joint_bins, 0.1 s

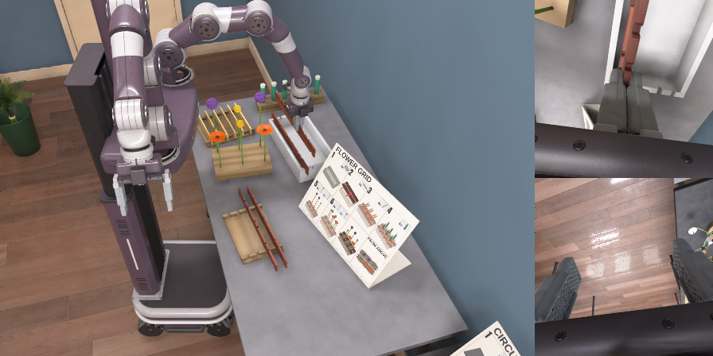R joints 82 -13 7 125 0 40 0, 104 -498 574, 5 -35 -94, 99 14 0, 94. L joints 3 54 20 80 1 26 -72, 500 209 219, -1 -1 -100, 93 37 -1, 5. Torso joints 886. Base. Camera 385 -1234 1442, 0 69 -72, 100 0 0

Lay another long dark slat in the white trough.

128 128 128 128 128 128 128 255 133 138 126 119 128 129 123 0 128 128 128 128
